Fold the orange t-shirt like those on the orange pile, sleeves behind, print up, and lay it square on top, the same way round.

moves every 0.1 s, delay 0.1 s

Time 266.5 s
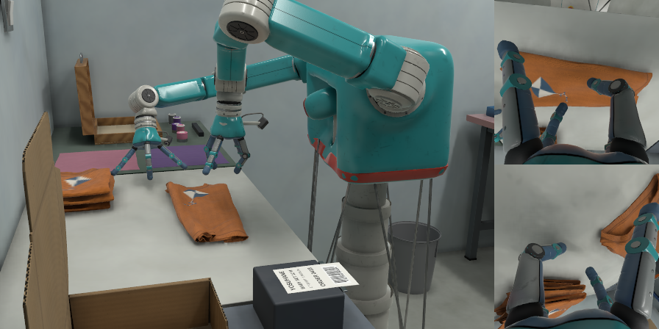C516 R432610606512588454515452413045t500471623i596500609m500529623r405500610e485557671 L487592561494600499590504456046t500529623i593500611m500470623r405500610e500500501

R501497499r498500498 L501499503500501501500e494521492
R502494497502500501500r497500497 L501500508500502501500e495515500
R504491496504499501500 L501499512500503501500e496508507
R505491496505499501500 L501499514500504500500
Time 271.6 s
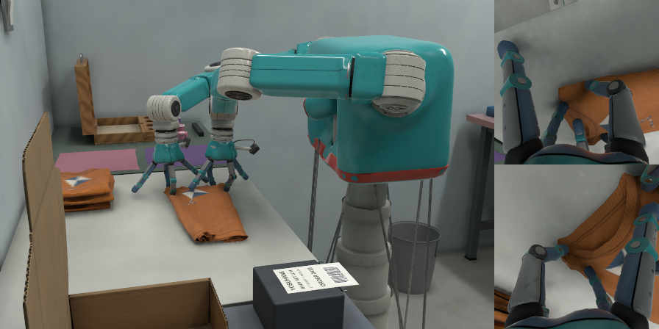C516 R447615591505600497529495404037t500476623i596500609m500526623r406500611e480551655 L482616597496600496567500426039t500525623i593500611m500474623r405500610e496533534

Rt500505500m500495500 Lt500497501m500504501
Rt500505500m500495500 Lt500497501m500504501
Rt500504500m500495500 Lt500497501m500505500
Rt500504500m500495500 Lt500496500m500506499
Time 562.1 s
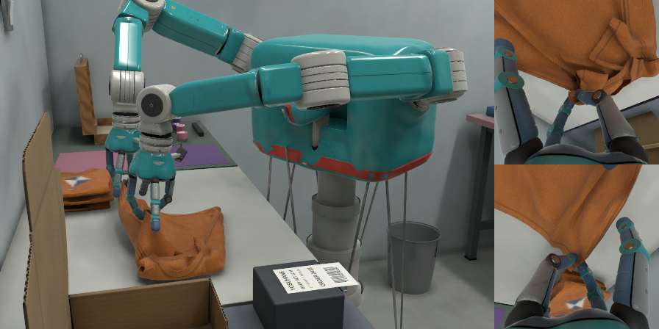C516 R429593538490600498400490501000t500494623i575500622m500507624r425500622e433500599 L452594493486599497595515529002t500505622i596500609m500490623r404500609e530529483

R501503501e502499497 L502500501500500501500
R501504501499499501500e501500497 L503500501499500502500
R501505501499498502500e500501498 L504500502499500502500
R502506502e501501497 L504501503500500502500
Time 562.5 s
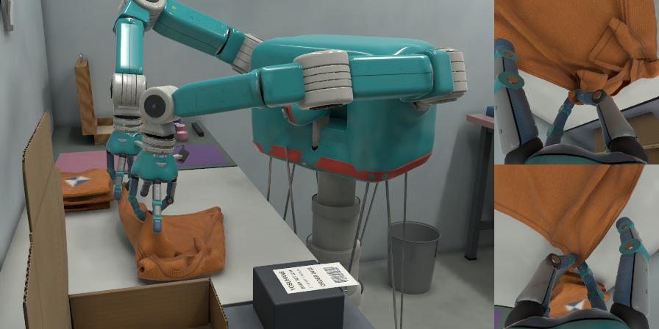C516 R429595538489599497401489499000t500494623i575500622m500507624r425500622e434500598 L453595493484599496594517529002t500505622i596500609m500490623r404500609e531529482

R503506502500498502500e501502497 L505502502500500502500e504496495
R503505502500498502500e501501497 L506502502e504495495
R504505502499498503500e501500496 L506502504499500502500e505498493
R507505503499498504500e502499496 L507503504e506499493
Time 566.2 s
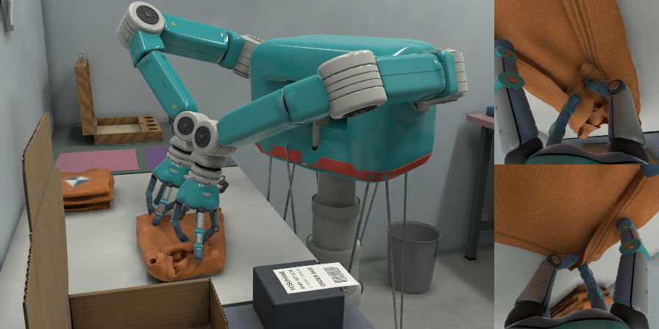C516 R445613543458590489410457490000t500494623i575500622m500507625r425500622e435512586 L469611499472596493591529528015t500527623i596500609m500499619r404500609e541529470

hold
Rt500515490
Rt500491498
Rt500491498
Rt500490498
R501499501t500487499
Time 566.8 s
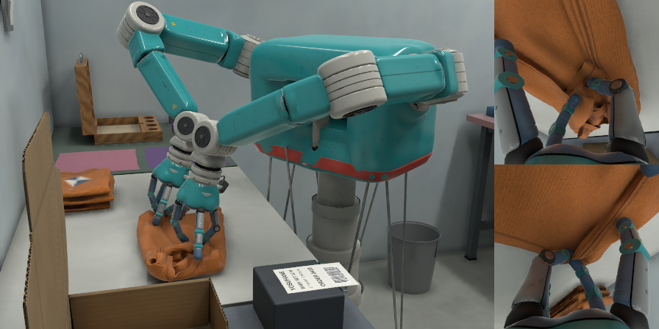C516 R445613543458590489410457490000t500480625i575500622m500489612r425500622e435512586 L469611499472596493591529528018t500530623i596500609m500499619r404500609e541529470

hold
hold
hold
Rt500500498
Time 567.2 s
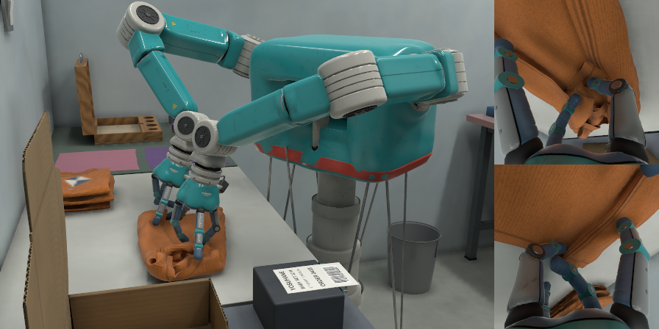C516 R445612543458590489410457490000t500471623i575500622m500470589r425500622e435512586 L469611499472596493591529528018t500530623i596500609m500499619r404500609e541529470

Rt500502497
hold
Rt500502498
hold
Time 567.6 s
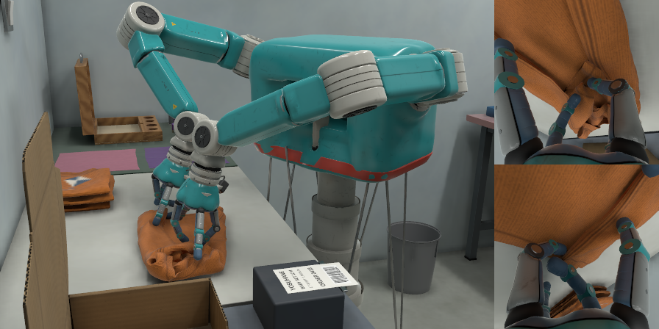C516 R445613543458590489410457490000t500473619i575500622m500469587r425500622e435512586 L469611499472596493591529528018t500530623i596500609m500499619r404500609e541529470

hold
R500496501501500499500 L501496500
R501493501 L502493501
R502491500501499498500 L502491501500500499500
R502490501501499497500 L503490501500500498500
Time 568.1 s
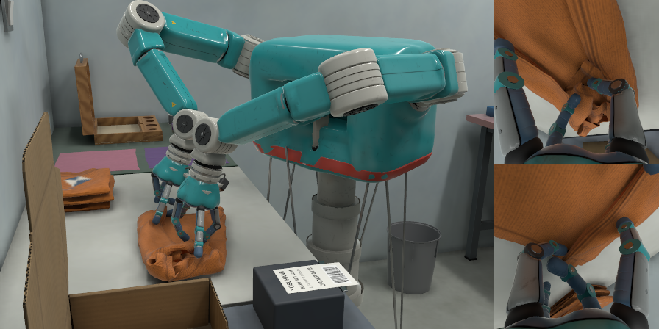C516 R445611543459591490410458490000t500473619i575500622m500469587r425500622e435511587 L470609499472596493592529528018t500530623i596500609m500499619r404500609e541528469

R502489502501499497500 L503489501501500497500
R504488502501499496500 L503488501501500497500
R506487502502497495500 L503488501501500496500
R507487503503495495500 L504488502501500495500
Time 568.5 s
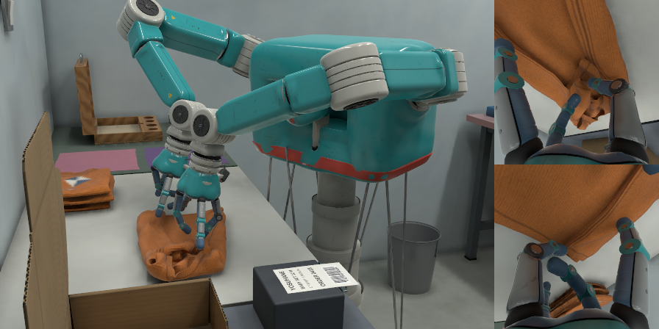C516 R446607544465593491408464487000t500473619i575500622m500469587r425500622e434507590 L471605499476597494593524529018t500530623i596500609m500499619r404500609e542526469

R508488503503495494500 L504489503501500495500
R509489503503496494500 L503490503501500496500
R509490503503497496500 L503491502501500496500
R508491503502497497500 L503492502501500497500
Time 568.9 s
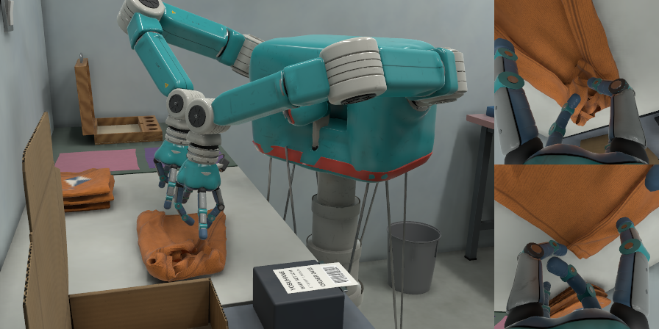C516 R450603545473596493406472480000t500473619i575500622m500469587r425500622e434504594 L472602500483598496594518529018t500530623i596500609m500499619r404500609e541524470

R505494502501498498500
hold
hold
R505499501500499499500t500477505i521500487m500510513r479500487 L501500501500500499500t500492500m500486504
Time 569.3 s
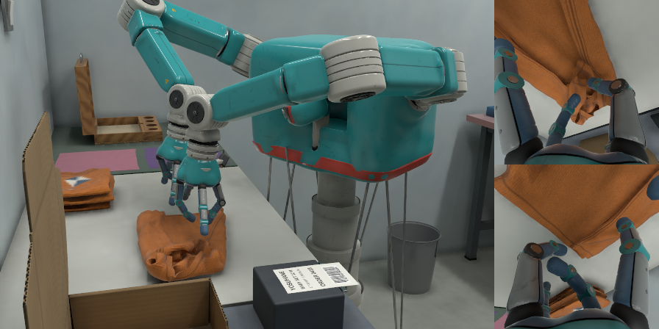C516 R452601545476597494406475476000t500473619i575500622m500469587r425500622e434502595 L473600501485599497595515529018t500530623i596500609m500499619r404500609e541523470

R509499503501497498500t500476504m500539532 L502500502m500479505
R512499504502496497500m500554535 L502501502500500499500t500493500m500481504
R513499503502496497500t500490500r493500494e503498496 L502501502
R515499503501495497500t500495500m500529510 L503502503500500499500
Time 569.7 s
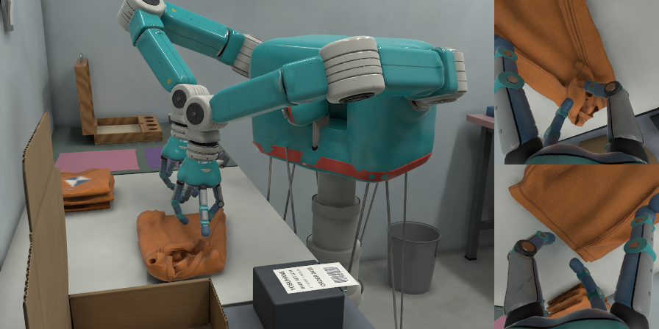C516 R455601546479598495406479472041t500450623i593500612m500505618r405500610e434502594 L473601501487599497595514529028t500522623i596500609m500482623r404500609e541524471

R516498503501494496500t500496500 L503502504499500498500
R517498503502494496500t500490501m500499499r499500500 L503503504499500498500
R517500504502494496500t500502502i499500500m500483492r503500503 L502503503500500498500
R518500504502493495500t500500499i501500499m500501500r500500501 L503503503500500498500
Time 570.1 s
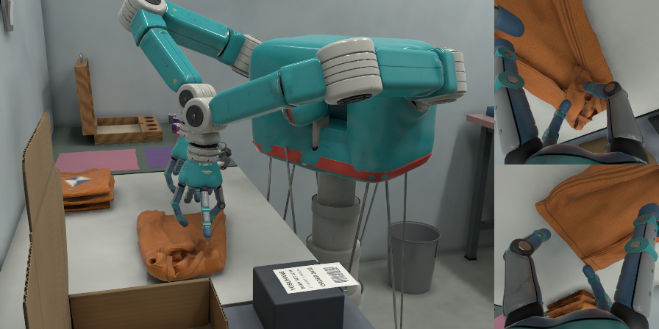C516 R463601548485599496408485463066t500442624i596500609m500521622r403500608e435502593 L474602502489599496595512529030t500522623i596500609m500479623r404500609e540524471

R518500504502493495500t500511499m500506502 L503502504500500498500
R518502503502494496500t500512498 L503502504500500498500
R517503502502494496500t500514499 L503503503
R516505502501494496500t500512500r499500499 L503503502499499498500
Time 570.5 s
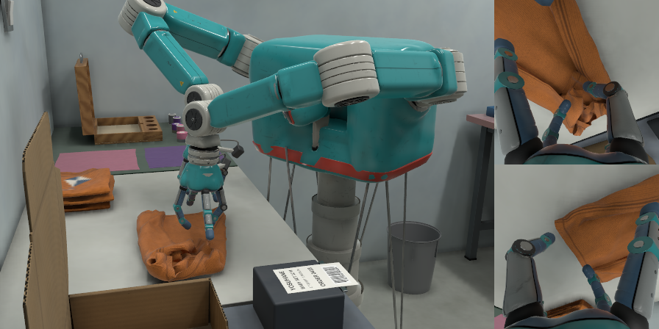C516 R471602549492600498412492454056t500454623i596500608m500523623r405500609e436504591 L475604504492600497595508529030t500522623i596500609m500478623r404500609e539525472

R515506503501495497500t500512500 L503502503
R514506502501495497500t500512500 L502501503500500499500
R513506501501496497500t500512500 L502501502500501499500
R510506501501497497500t500507498i499500501m500489496r501500501 L502501502500500499500
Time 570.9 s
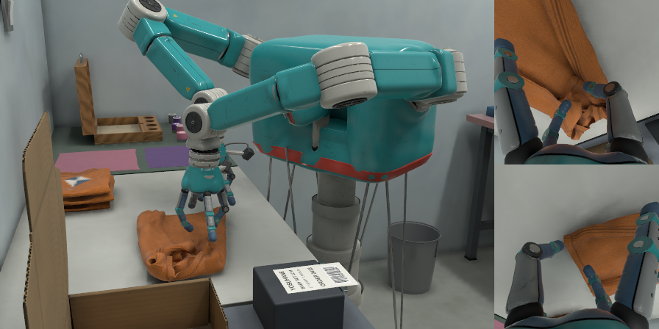C516 R477606549497600499415497447042t500468623i597500608m500524623r404500608e436507588 L476605504494600496595506529030t500522623i596500609m500478623r404500609e538526473

R508505501500497498500t500516493i496500504m500474487r504500503 L502501502500500499500
R505502501500498499500t500502500i499500500m500499500r499500500
Rt500508498i499500501m500494497r502500502
Rt500495504i502500498m500516507r498500498
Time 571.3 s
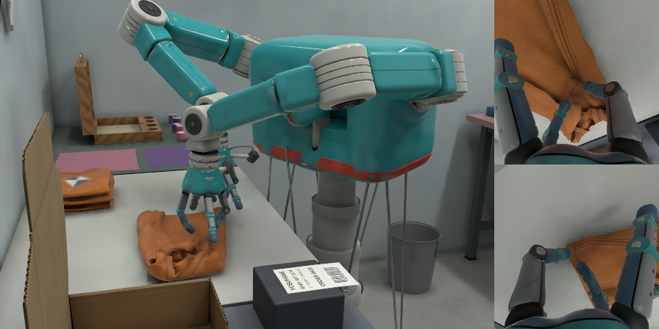C516 R480608549500600500417500444019t500479620i594500610m500511618r405500610e436509586 L477606505496600496596505529030t500522623i596500609m500478623r404500609e538527473

Rm500511504
Rt500496502 Lt500499500m500501500r499500499
R501501500i502500498e502499497 L500500501t500495498i500500501m500507497r500500499
R501503500i502500498 L500502501t500498500i501500499m500502500r499500499
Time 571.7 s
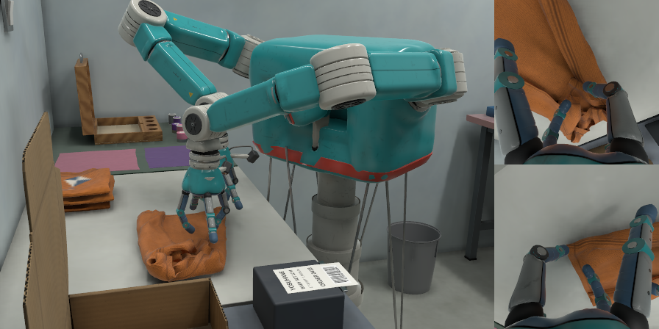C516 R480608549500600500417500444033t500476623i594500611m500522623r404500609e436509586 L477606505496600496596505529029t500521623i596500609m500479623r405500609e538527473

R501504500 L500505501500501499500t500494498i499500501m500508497r500500499
R501505500 L499506501t500501501i500500499m500498501r498500498
R502506500 L499506502500501500500t500501501i503500498m500498501r497500497
R502506500i502500498 L499506501500502500500r497500497
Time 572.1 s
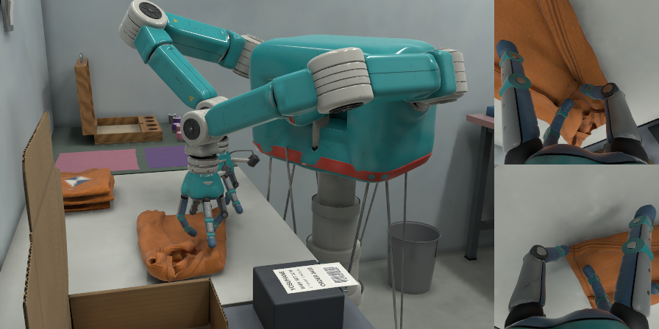C516 R480610549500600500417500444034t500476623i593500611m500523623r404500608e437510584 L476609505497600496596504528021t500518622i594500611m500483622r407500611e537528474

R502506500 L499507501
R502506500 L499507501500501499500i501500499
R502506500i502500498 L499506501500501499500
R501506500 L499505501
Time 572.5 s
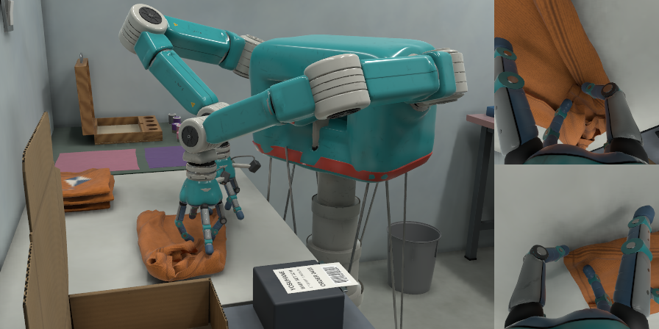C516 R480614549500600500417500444034t500476623i593500612m500523623r404500608e437513582 L475612505497600496597503526025t500519623i597500608m500481623r407500612e536531475

R501504500 L500505501500501500500
R501503500i502500498 L500504501500501500500
hold
Ri502500498
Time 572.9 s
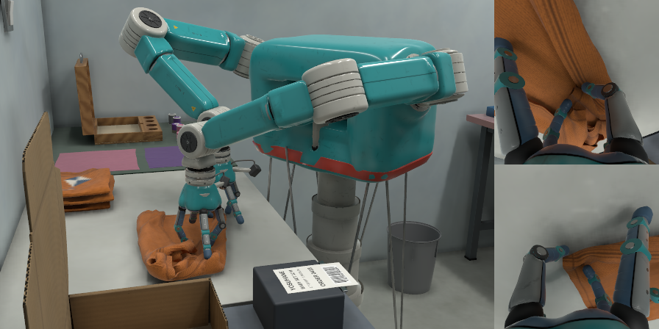C516 R481616548500600500417500444033t500476623i591500613m500523622r404500608e437515581 L475615506498600497597503525025t500519623i597500608m500481623r407500612e535533476

hold
Rm500502501
Rt500503500i506500495m500498501
Rt500504501m500497501 Lt500500499
Rt500504500m500496500
Rt500505500m500496500
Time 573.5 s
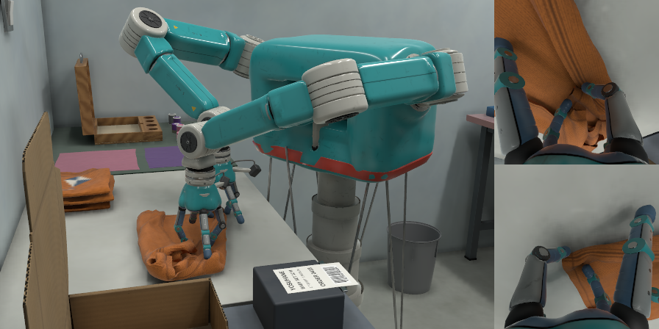C516 R480616548500600500417499444028t500479623i594500610m500520623r404500608e437515581 L475615506498600497597503525025t500519623i597500608m500481623r407500612e535533476

Rt500506500m500496501
hold
Rt500505500m500497501 Lm500501500
Rt500505500m500496501 Lt500497499i498500502m500506498r497500498
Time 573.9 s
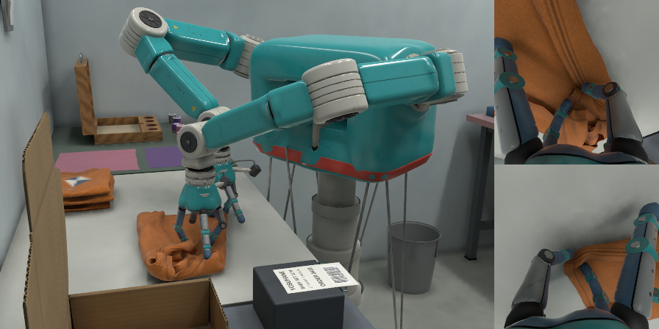C516 R481616548500600500417499444017t500485623i596500609m500516623r404500608e437515581 L475615506498600497597503525025t500519623i597500608m500481623r407500612e535533476

Rt500505500m500496501 Lt500493497i495500504m500511495r501500500
Rt500505500m500496501 Lr504500503
Rt500505500m500495500 Lt500496499i495500504m500505498r505500504
Rt500506500m500495500 Lt500501501i495500504m500499501r505500504
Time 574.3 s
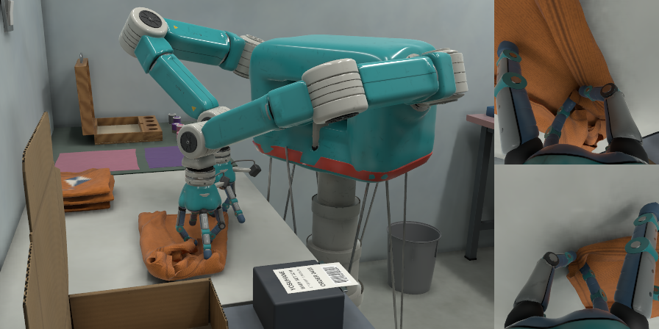C516 R481616548500600500417499444006t500491624i596500609m500510623r404500608e437515581 L475615506498600497597503525010t500513620i592500612m500490619r409500613e535533476

Rt500506499m500495500 Li495500504m500497503r505500504
Rt500506499m500495500 Lt500502501i495500503m500496502r502500501
Rt500507499m500501500 Lt500502501i498500501m500497502r499500499
Rt500509495m500490495 Li501500499r496500497
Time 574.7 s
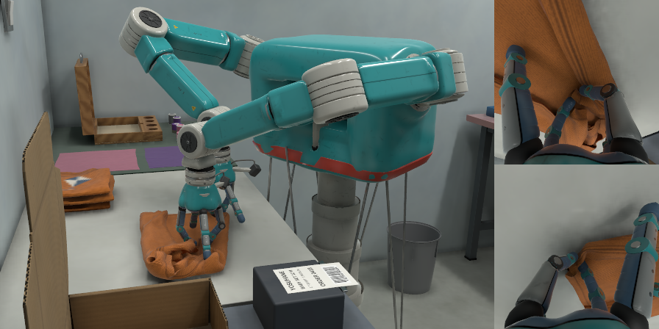C516 R480616548500600500417499444001t500494625i596500609m500508624r404500608e437515581 L475615506498600497597503525014t500515621i586500616m500487621r413500616e535533476

Rt500520486i498500502m500475482r502500502 Lt500501501i504500497m500498501r493500495
R501501501t500528477i495500504m500463468r503500503 Lt500501501i504500497
Rt500530474i493500506m500462464r505500504 Li504500497r495500496
Rt500530475r505500504 Li504500498
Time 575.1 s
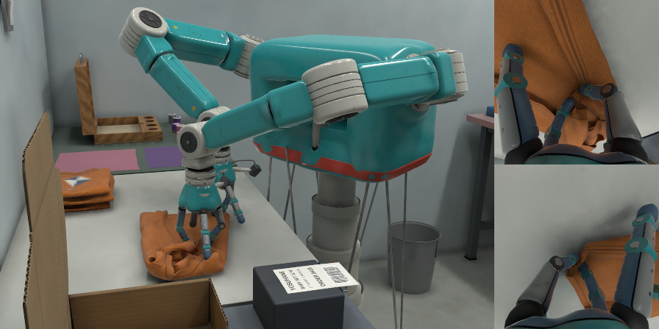C516 R481616548500600500417500444000t500495624i593500611m500507623r406500610e437515581 L475615506498600497597503525018t500516622i590500614m500486622r409500613e535533476

Ri495500504m500463465r505500504 Li503500498r497500498
Ri495500504r505500504
Rr506500504 Li501500499
Ri497500502r506500504 Lr498500498
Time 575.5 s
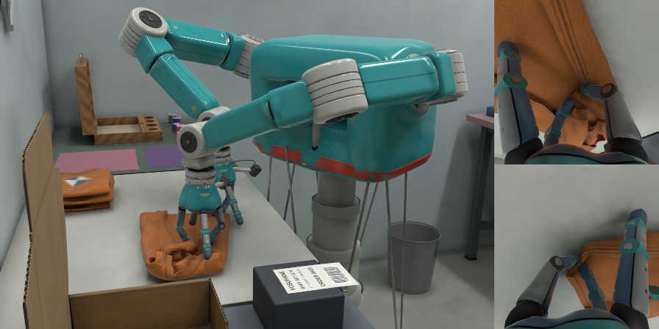C516 R481616548500600500417500444000t500495624i587500616m500507623r411500614e437515581 L475615506498600497597503525018t500517623i593500611m500485622r407500611e535533476

Rr506500504 Li501500499
Rr506500503 Li501500499
Ri498500501r506500503
Rr506500503
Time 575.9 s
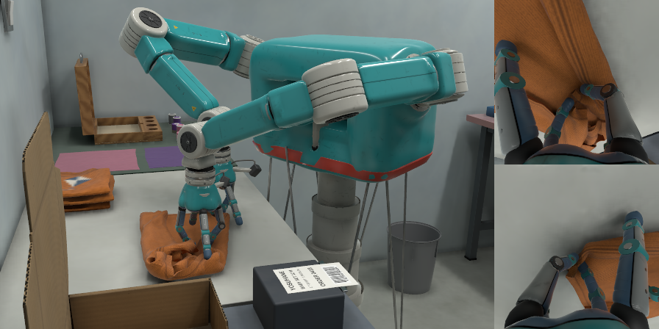C516 R481616548500600500417500444000t500495624i585500618m500507623r419500619e437515581 L475615506498600497597503525018t500517623i594500610m500485622r407500612e535533476

Ri498500501r505500502
Ri497500501r504500502
Ri497500502
Ri497500502
Ri496500502
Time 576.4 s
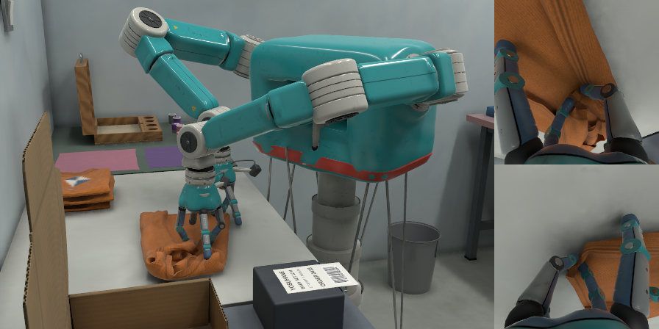C516 R481616548500600500417500444000t500495624i581500619m500507623r424500622e437515581 L475615506498600497597503525018t500517623i594500610m500485622r408500612e535533476

Ri499500500
hold
Ri499500500
Ri497500501
Lt500493500m500507500
Lt500486498m500509499
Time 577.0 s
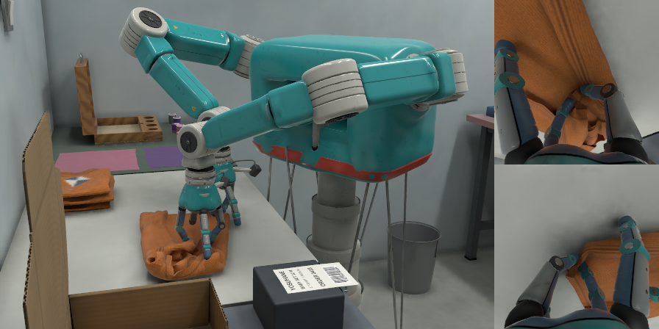C516 R481616548500600500417500444000t500495624i577500621m500507623r425500622e437515581 L475615506498600497597503525018t500517623i594500610m500485622r408500612e535533476

Lt500485497m500509498
Lm500510496
hold
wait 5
R500497501500500499500 L500496500
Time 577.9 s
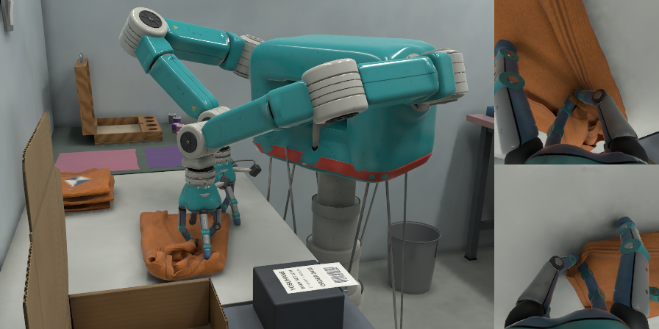C516 R481616548500600500417500444000t500495624i576500621m500507623r425500622e437515581 L475615506498600497597503525001t500505622i594500610m500492622r408500612e535533476

R500494501501501498500 L500493500
R500491501501501498500 L501492500500499499500
R499489501500501498500 L501491500
R498488501500501497500 L500490500501498499500
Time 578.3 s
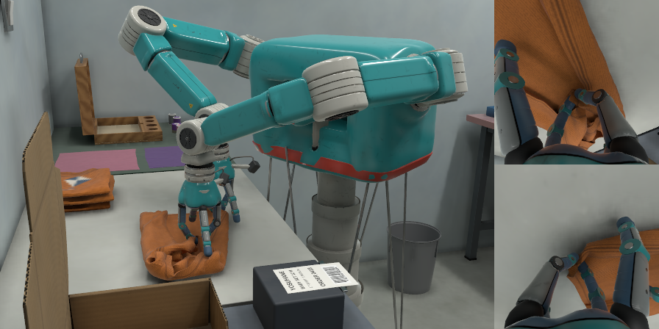C516 R481613549502600501417502445000t500495624i576500621m500507623r425500622e437514583 L475613505499600497597502525000t500505622i594500610m500492622r407500612e535532476

R498488501501502497500 L500490501
R497488501501502497500 L500491500501498499500
R496488500501502497500 L500491500
R495489500501502496500 L499490500500498499500
